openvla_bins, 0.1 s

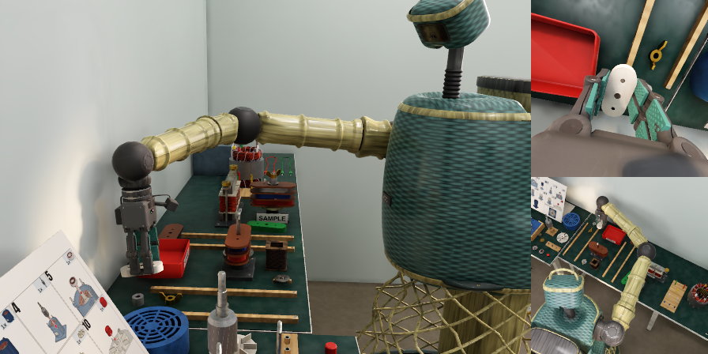R -272 192 1031, 6 98 20, -4 21 -98, 42. Base. Camera 534, 2 -96 -27

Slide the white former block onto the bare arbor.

133 121 128 130 137 130 65 128 128 128
